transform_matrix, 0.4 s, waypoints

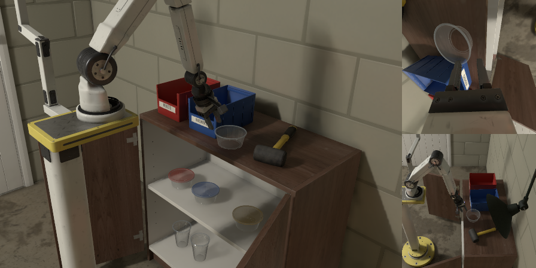R 492 -77 906, 40 -8 -92, -92 0 -40, 29. Camera -426 -988 1477, 62 66 -43, 73 -68 1
matrix: -0.032 -0.918 0.395 0.492 -0.997 0.001 -0.079 -0.077 0.072 -0.396 -0.915 0.906; gripper: 0.029

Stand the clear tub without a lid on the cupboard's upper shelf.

matrix: -0.029 -0.918 0.395 0.496 -0.997 -0.003 -0.079 -0.079 0.074 -0.396 -0.915 0.895
